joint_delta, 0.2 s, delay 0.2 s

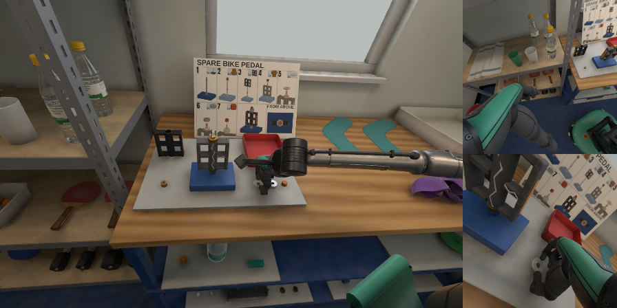R joints 105 87 -115 132 41 -66 81, 438 -329 854, -1 1 -100, 92 -38 -1, 15, tips 17 26 107, 18 66 109, 6 45 65, -10 41 58, -22 41 52. L joints 92 71 -33 96 102 -116 32, 401 346 1209, -31 -29 -91, -95 13 29, 96, tips 15 12 123, 21 -106 124, 4 -106 125, -13 -107 122, -28 -104 102. Torso joints 225. Base. Head -28 32. Camera 144 -42 1287, 67 -40 -63, -47 -88 7

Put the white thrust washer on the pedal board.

R491495496495488507510485t500503499i501494498m500500500r500499501l501499501 L500499499499499500500500 B500500500
